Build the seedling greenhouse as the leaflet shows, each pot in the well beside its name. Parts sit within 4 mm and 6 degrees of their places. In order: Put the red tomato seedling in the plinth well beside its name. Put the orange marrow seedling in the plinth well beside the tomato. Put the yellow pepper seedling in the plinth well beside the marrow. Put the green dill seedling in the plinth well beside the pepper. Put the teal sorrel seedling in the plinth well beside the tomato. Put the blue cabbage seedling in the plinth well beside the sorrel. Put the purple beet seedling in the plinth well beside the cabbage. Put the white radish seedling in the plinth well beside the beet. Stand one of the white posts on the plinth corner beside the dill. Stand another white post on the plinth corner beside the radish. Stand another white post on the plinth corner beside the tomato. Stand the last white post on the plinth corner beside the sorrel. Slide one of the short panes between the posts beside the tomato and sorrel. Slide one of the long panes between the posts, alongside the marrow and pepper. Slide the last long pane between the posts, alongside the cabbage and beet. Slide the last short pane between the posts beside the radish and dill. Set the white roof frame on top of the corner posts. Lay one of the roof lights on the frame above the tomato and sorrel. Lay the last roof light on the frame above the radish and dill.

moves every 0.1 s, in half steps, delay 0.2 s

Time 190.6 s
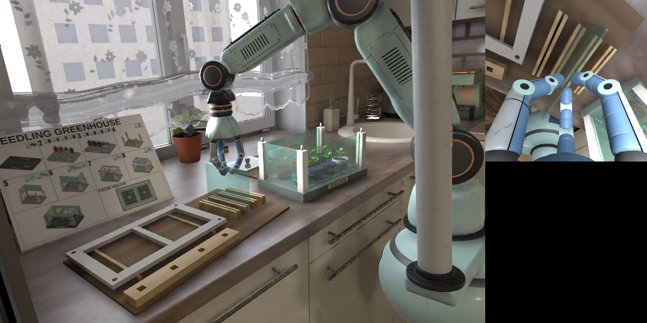C516 R481564469500600500563500577009t500490646i512507647m488507647e558470445

Rt500512495i496496497m504496498
Rt500514493i495494496m505494497
Rt500515491i495493495m506492496
Rt500515489i495491494m506490494
Rt500516488i494489494m507489493
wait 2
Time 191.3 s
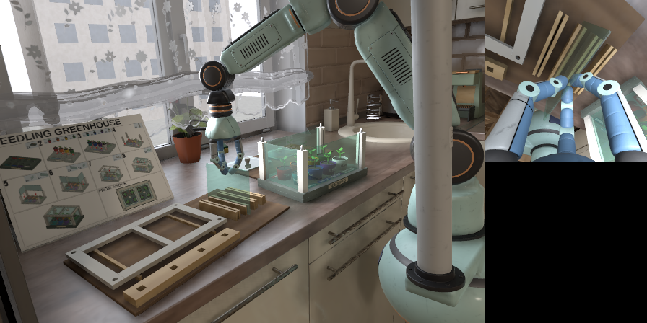C516 R481565469500600500563500577006t500494646i511508646m490508647e558470445

hold
R502480502
R502460502
R504448502
R507442505t500503500i499497501m500497501
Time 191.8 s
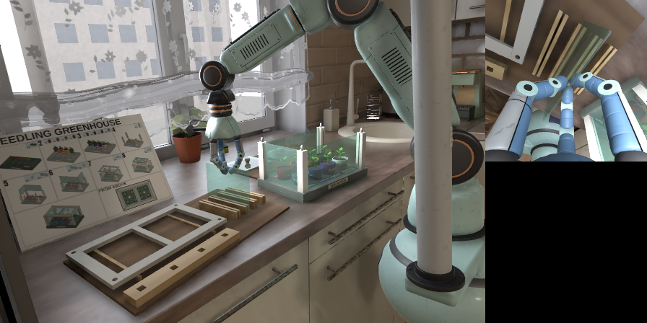C516 R481563469500600500563500577005t500494645i511507646m490507646e558470445

R528436519t500504499i499496501m500496501
R552430536500504500500t500506499i498494501m500494501
R565430546t500509496i498493499m502492499
R565430546500504498500t500511495i497492498m503491498
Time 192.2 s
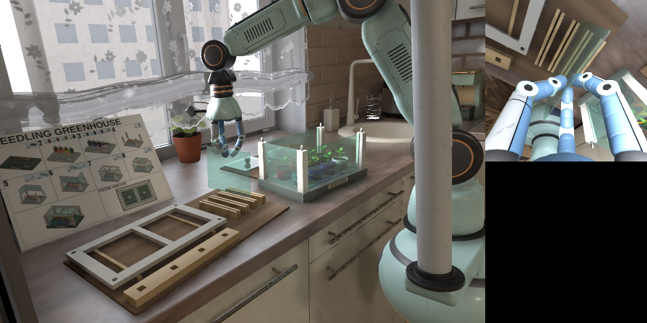C516 R484551471500600500563500577007t500492646i511508648m489508648e564467444

R563430546500504498500t500513492i497491495m504491495
R563430546500504498500
R565430546502504498500
R565432546502504500500t500505496i499498498m501499498
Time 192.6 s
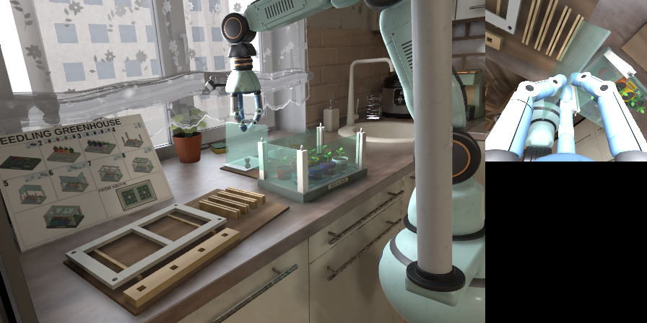C516 R498535481499600500566500575006t500493647i510507648m489506648e575462443

R570442551500506500500t500507495i499498498m502498498
R574460555500506498500t500509493i499496497m502497497
R580478558502506498500t500511493i498494497m503495497
R585494561502506498500t500512493i498492497m503493496
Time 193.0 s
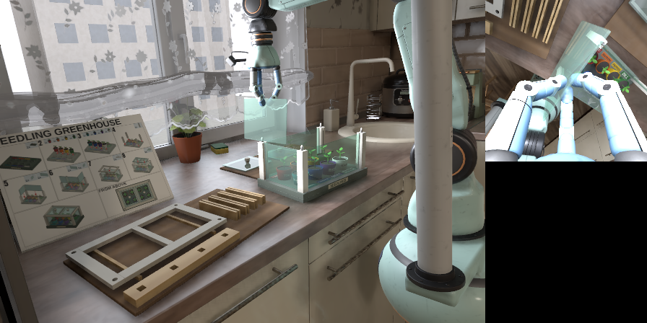C516 R513521492499600501569500573007t500493645i511508647m489508647e584460442

R587500561502506498500t500513494i497490498m503490497
R587502561502506498500
R585500563
R587502563500506500500t500502499i499497499m501497500
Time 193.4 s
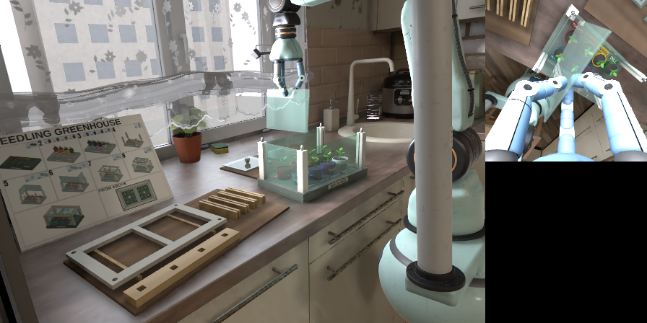C516 R531519504499600502572500570006t500494645i511508646m490508646e590458440

R585502563502506498500t500503498i499496499m501495500
R587502563502506498500t500505497i499494498m501493500
R585502561502506498500t500508496i498493498m502491499
R585502561502506498500t500511495i497491498m503490498
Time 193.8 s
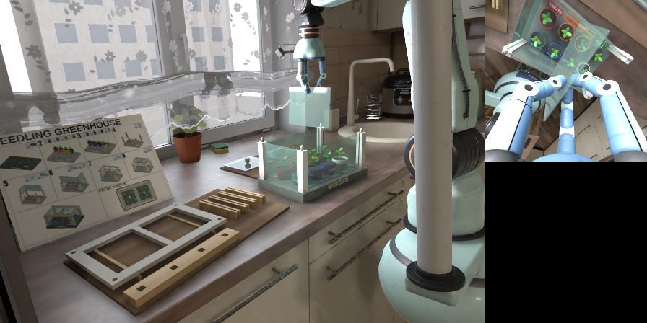C516 R550519518499600502575499567007t500493646i511508647m489508647e592458441

R585506563502506498500t500513494i497491497m503490496
R583510560502506500500
R570510551
R552508536502502498500t500504497i500499499m501500498
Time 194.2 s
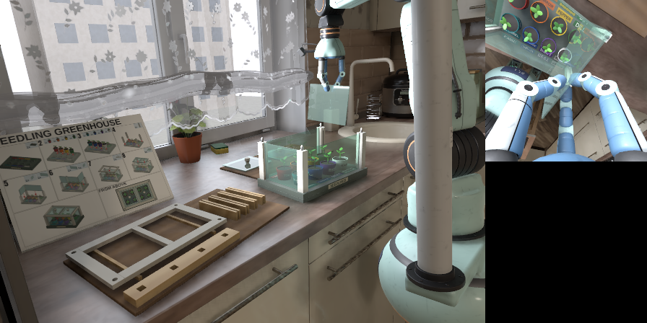C516 R568519531499600503578499563006t500492647i511506647m489506648e592459447

R526506519t500507495i499498498m501500497
R507502505t500509493
Rt500511492i498495497m501496496
Rt500512492i498493497m502493497
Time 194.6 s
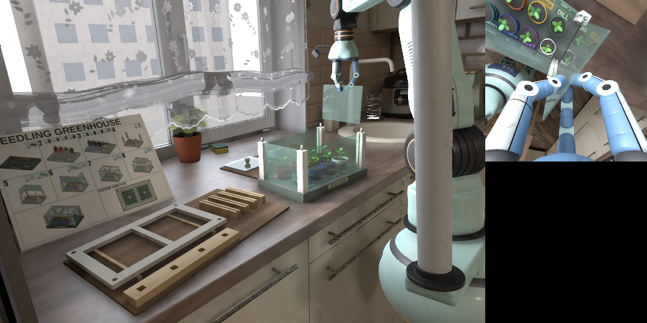C516 R580521540499600504579499562007t500493646i511508647m490508647e593461452

Rt500512494i498490497m502489498
hold
R498500500
hold
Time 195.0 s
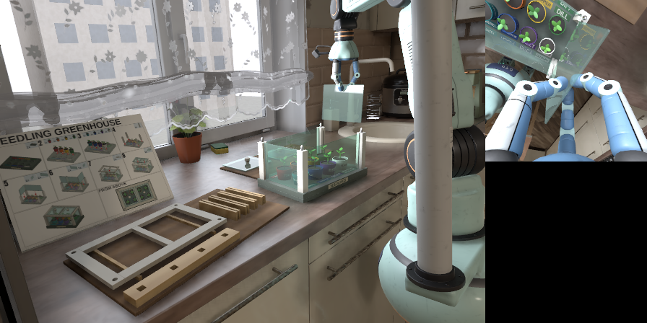C516 R580521540499600504579498562006t500495644i510508646m489509646e593460452

hold
hold
R498504500502502498500
R498508500505502495500
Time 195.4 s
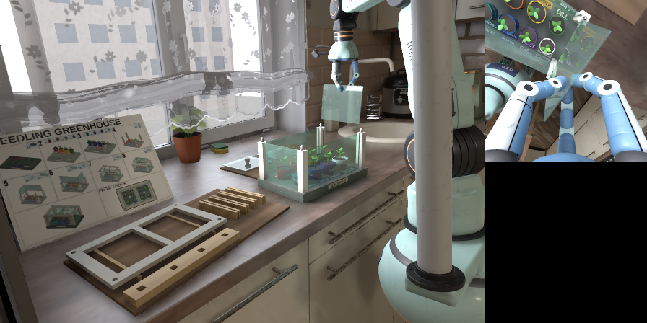C516 R580521540499600504579498562006t500494645i511508646m489508647e593460452

R498510500505502495500
R496510498505502495500
R496512498505502495500
R498514500505500495500
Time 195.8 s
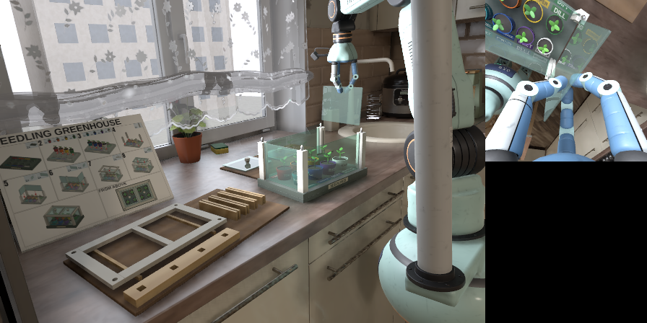C516 R579523540502600506579494560006t500494645i511508646m489508647e593460451

R500516500
R500516500
R500512500
hold
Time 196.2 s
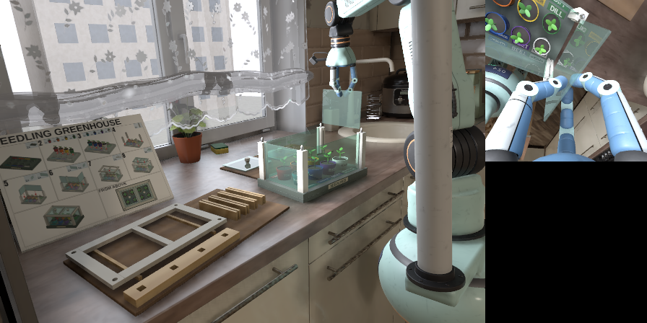C516 R579526540506599509579490560006t500494645i511508646m489508647e593460450

R500502500
hold
hold
hold
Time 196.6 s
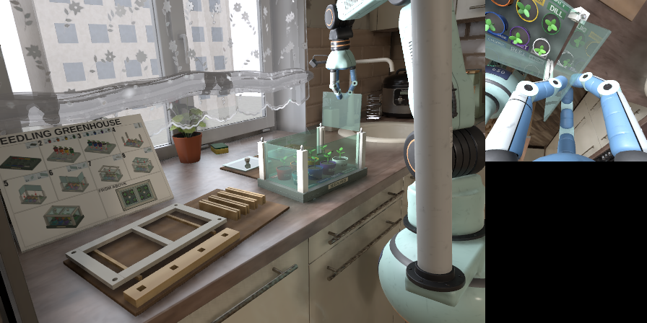C516 R579528540506599509579490560006t500494645i511508646m489508647e593460450

R500502500
R500506500
R500508500
R500506500
R500504500
hold
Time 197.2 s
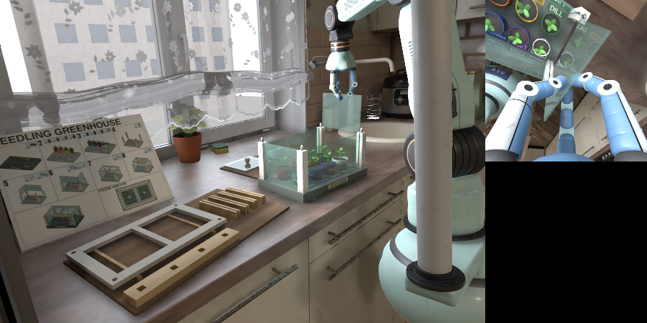C516 R579529540506599509579490560006t500494645i511508646m489508647e593460450

hold
hold
R500504498
R500506498
R500504500
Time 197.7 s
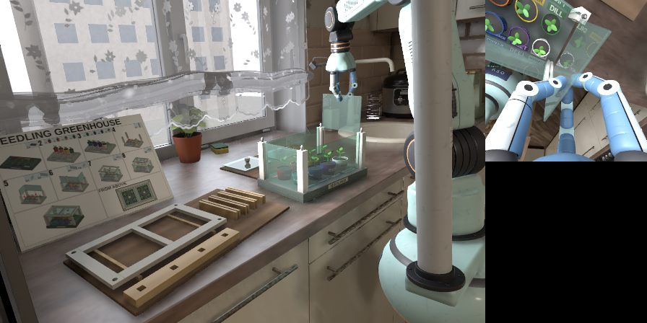C516 R579529540506599509579490560006t500494645i511508646m489508647e593460450

hold
hold
hold
R500510502498500500500
R498520504496500500500
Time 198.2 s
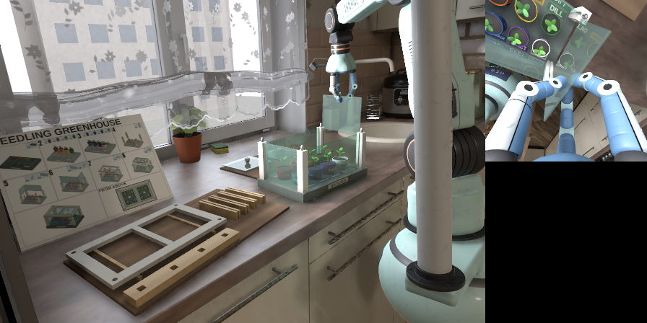C516 R579530540506599509579490560006t500494645i511508646m489508647e593460450

R497526506496500498500
R498528504
R498538502498500500500
R500548500
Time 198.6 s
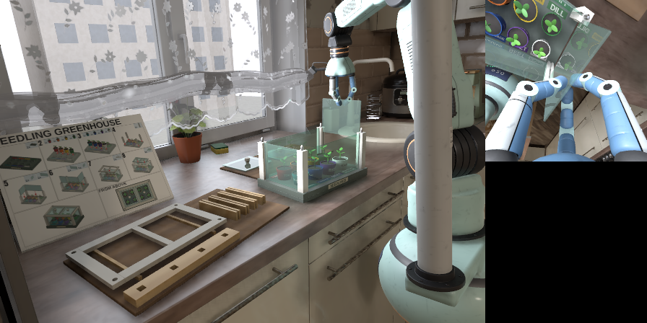C516 R579534540506600507579491560006t500494645i511508646m489508647e592461452

R500554500
R500558500
R500558498
R500556498
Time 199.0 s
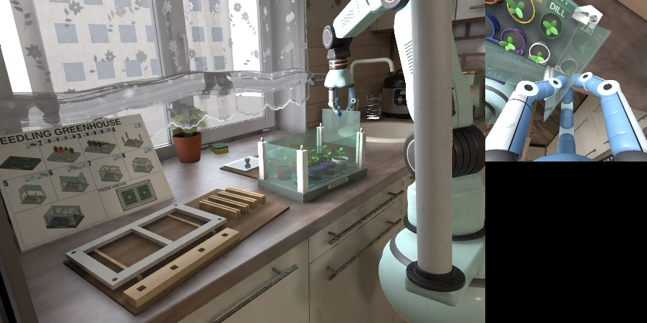C516 R578544541507600506579491560006t500494645i511508646m489508647e592462455

R500546500
R500534500
R500528500
R500522498
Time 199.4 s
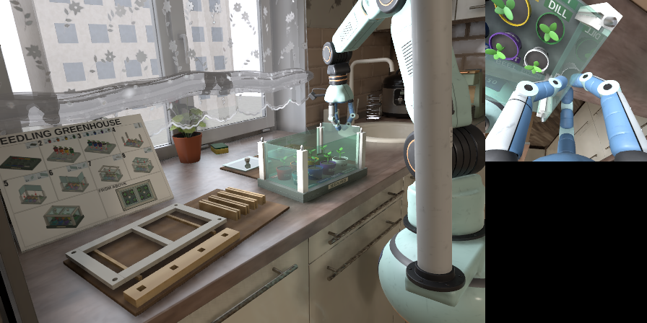C516 R578556541507600506579491560006t500494645i511508646m489508647e591463458

R500510500
hold
Rt500503499i499497500m501497500
Rt500504499i499495501m501495500
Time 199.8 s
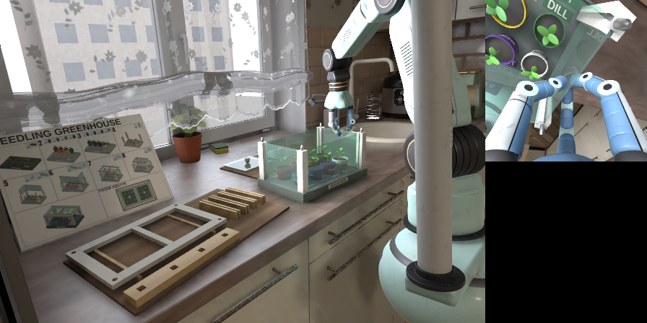C516 R578560541507600506579491560005t500494645i511508646m490508647e590463459

R502504500i499496500m501496500
Rt500502499i500498499m500498499
Rt500500499i501500499m499500499
Rt500497499i503501499m497501499
Rt500495499i505502499m495502499
Rt500480500i516508499m484508500
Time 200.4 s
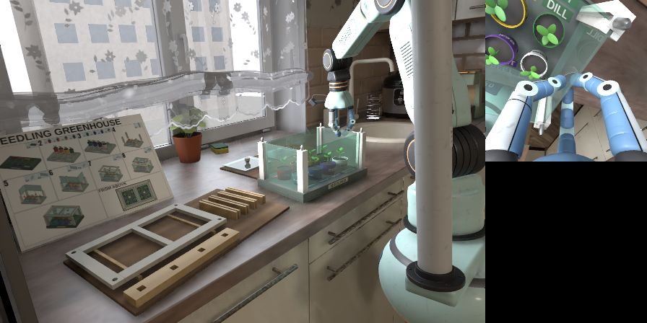C516 R579560541507600506579491560007t500492646i511508647m489509647e590463459

Rt500480501i514507500m486506500
Rt500487501i508504500m491503500
Rm498500500
Ri500499500
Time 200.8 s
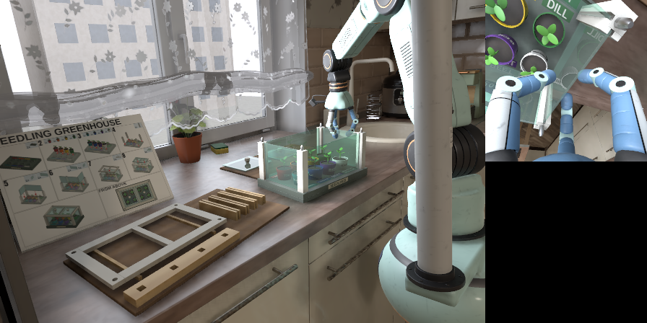C516 R579561541507600506579491560039t500473646i524515646m476514646e590463460

R500496500
R500482500
R498464498
R489446493
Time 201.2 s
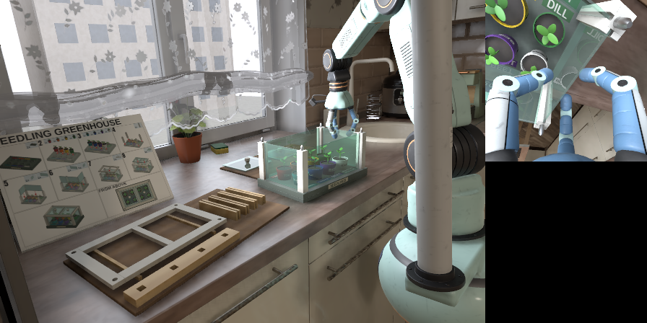C516 R579560541507600506579491560040t500472646i525514646m476514646e591463459

R476440483
R452460464500498500500
R428484445498496500500
R415496435498496500500
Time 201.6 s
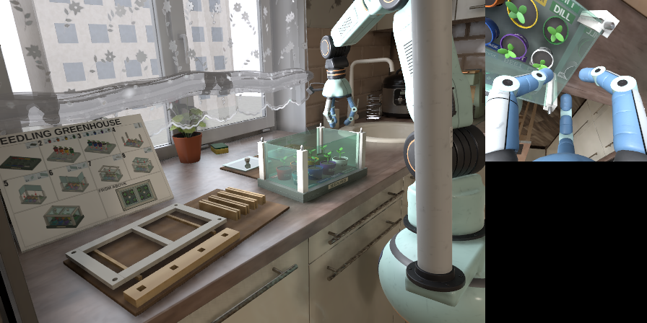C516 R575549538506600507579491560040t500472646i525514646m476514646e591462455

R415498433498496502500
R417500434498496502500
R417502436498496502500
R415502435498496504500
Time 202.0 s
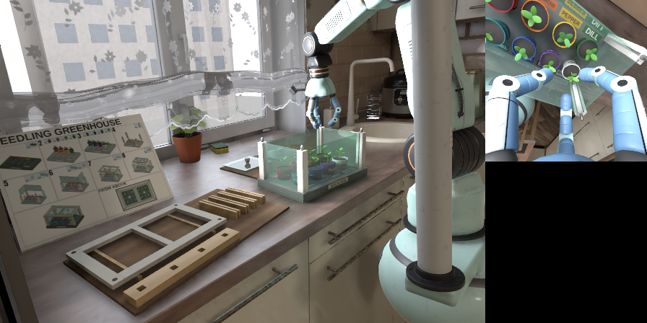C516 R557548524506600506577491563040t500472646i525514646m476514646e590460447

R415502433496496503500
R415500433496496502500
R415502435498496502500
R415504435498496502500
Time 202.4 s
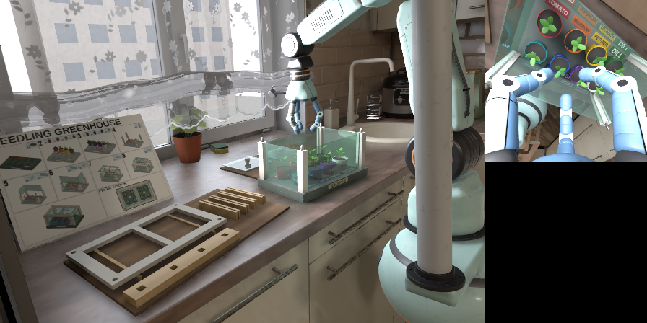C516 R539548509505600505576493565040t500472646i525514646m476514646e588459443

R413504435498496502500
R415508435498496504500
R417512436498496504500
R417518436498496502500
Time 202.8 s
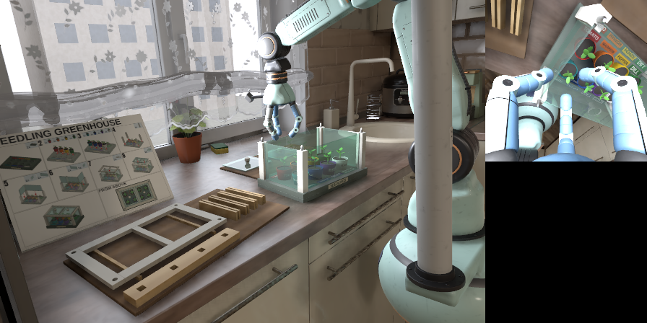C516 R521548495505600504574493567040t500472646i525514646m476514646e584460443

R417522438498496502500
R417528438498496504500
R417530438498496504500
R419530438498496502500
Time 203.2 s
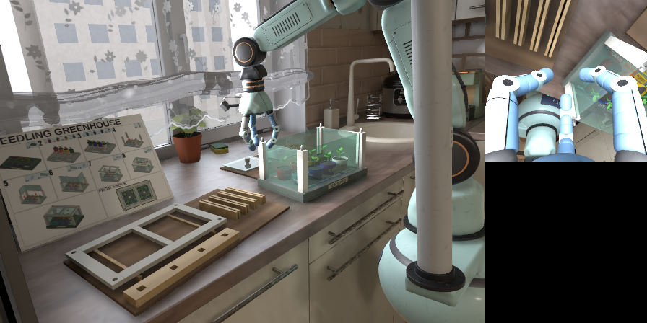C516 R503552481504600504571495570040t500472646i525514646m476514646e576462444

R419532436498496502500
R419530438498496504500
R419530438498496504500
R421530438498496502500
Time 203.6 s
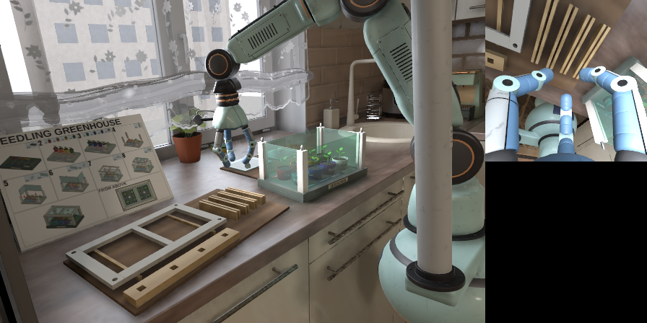C516 R485559467503600503569496572040t500472646i525514646m476514646e563467444

R419530438498496502500
R419530438498496504500
R419530438498496504500
R421530440500496502500
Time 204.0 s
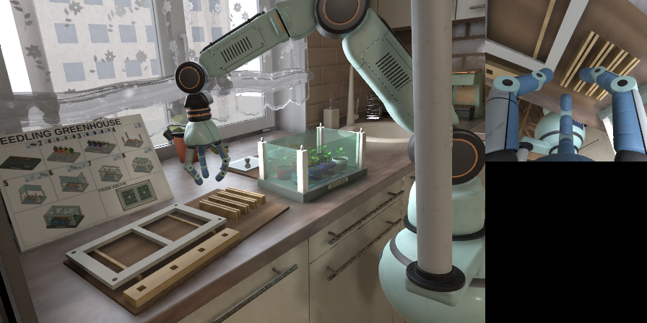C516 R467565453502600502567497574040t500472646i525514646m476514646e549474441

R421532440500496502500
R421536440498496504500
R424536443498496504500
R439530452500496502500
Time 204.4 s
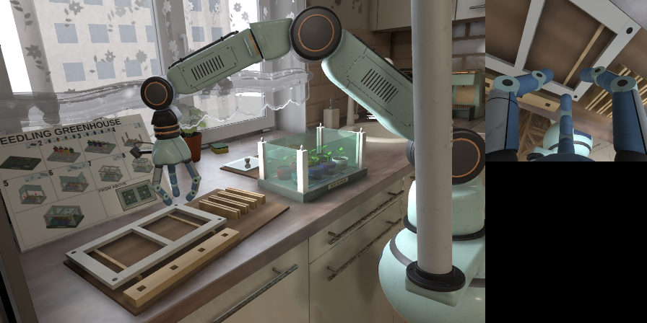C516 R450571439502600501565498576040t500472646i525514646m476514646e534486436

R454524464500498502500
R474514483
R493504495
hold
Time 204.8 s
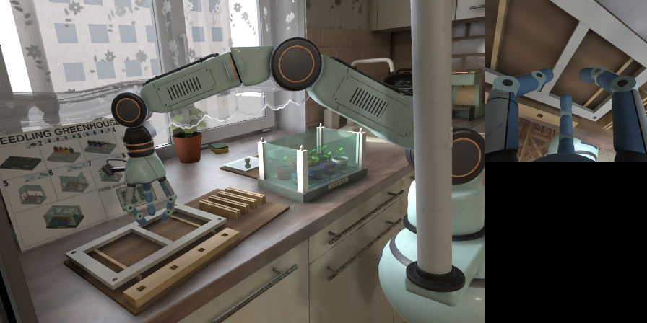C516 R438577430501600500563499577040t500472646i525514646m476514646e523500431

hold
R500526500
R500552498
R502554498
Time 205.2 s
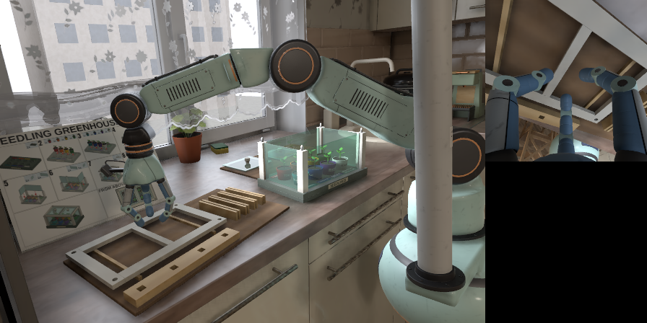C516 R437578429500600500563500577040t500472646i525514646m476514646e523501430

R502542500
R500524500
R500508500
hold
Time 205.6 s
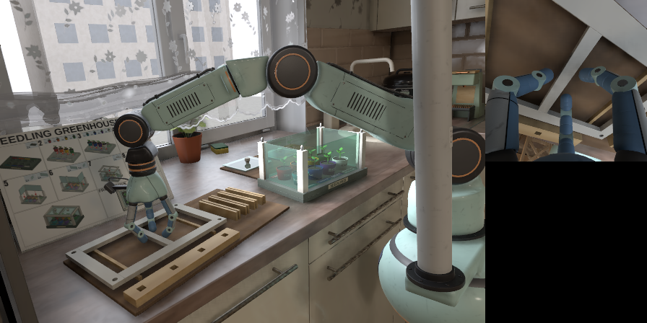C516 R438589429500600500563500577040t500472646i525514646m476514646e521503431

hold
Rt500509500i491495500m509495500
Rt500513500i492495501m509495501
Ri491495500m509495500
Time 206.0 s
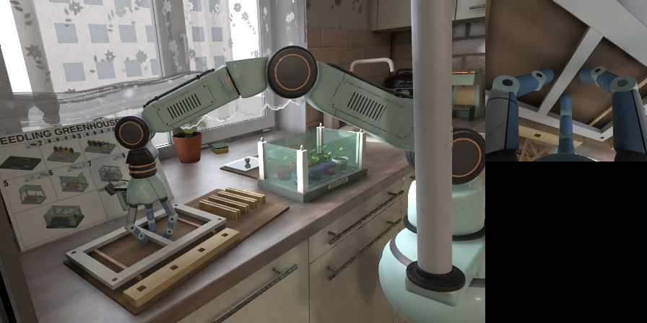C516 R438589429500600500563500577040t500472646i524514646m476514646e521504431

Rt500508500i494497500
Rt500509499i492495499m507495499
Rt500511498i491493498m508492498
Rt500513496i490491497m509490497
